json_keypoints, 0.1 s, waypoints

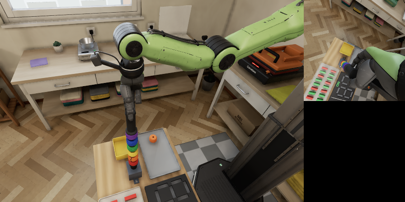R 682 -168 418, 12 57 -81, -22 -78 -58, 38, tips 15 20 124, 24 73 126, 6 74 125, -10 40 66. Base. Camera 772 172 815, -31 -65 -69, -92 38 5
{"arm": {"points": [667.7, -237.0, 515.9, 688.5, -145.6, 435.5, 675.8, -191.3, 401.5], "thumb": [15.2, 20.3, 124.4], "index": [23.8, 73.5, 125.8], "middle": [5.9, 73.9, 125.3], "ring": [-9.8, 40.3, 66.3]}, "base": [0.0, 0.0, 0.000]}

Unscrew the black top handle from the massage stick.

{"arm": {"points": [666.8, -236.9, 516.5, 685.8, -152.6, 430.8, 677.3, -184.4, 407.2], "thumb": [18.2, 52.3, 114.3], "index": [21.8, 56.4, 121.7], "middle": [5.9, 58.9, 120.3], "ring": [-9.8, 40.2, 63.5]}, "base": [-0.1, 0.0, 0.000]}
